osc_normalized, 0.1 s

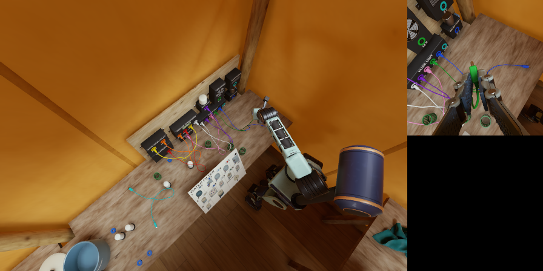R 451 -44 422, 40 -39 -83, -68 -73 2, 12. Base. Camera 200 582 1453, 32 -25 -91, -68 -73 -3

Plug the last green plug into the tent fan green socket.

[0.084, -0.015, -0.117, -0.001, 0.005, 0.129, 1.00, 0.000, 0.000, 0.000]
